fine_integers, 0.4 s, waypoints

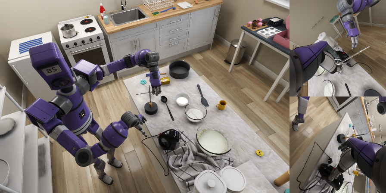R 487 61 247, 48 9 -87, -59 77 -25, 96, tips 15 -12 123, 21 104 125, 4 106 125, -13 107 122. L 471 270 370, 0 0 -100, -57 82 0, 14, tips 15 -31 124, 21 -56 125, 4 -64 124, -12 -57 121. Base. Camera 820 -461 1209, -34 59 -73, 90 43 -7
48668,6059,24665,-9151,24675,-1181,9600,1464,-1236,12292,2103,10394,12482,367,10584,12545,-1271,10679,12202,47085,27014,36960,9376,-29940,29,1370,1525,-3125,12357,2126,-5577,12539,420,-6412,12358,-1239,-5676,12135,0,0,0

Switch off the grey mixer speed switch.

49828,12888,18254,-9880,24309,-887,9600,1467,-1240,12310,2104,10582,12480,376,10579,12534,-1276,10676,12205,47050,26978,36993,9376,-29941,43,0,1677,-4719,11861,2001,-4108,11945,418,-6348,12334,-1239,-5410,11999,-3,4,-1
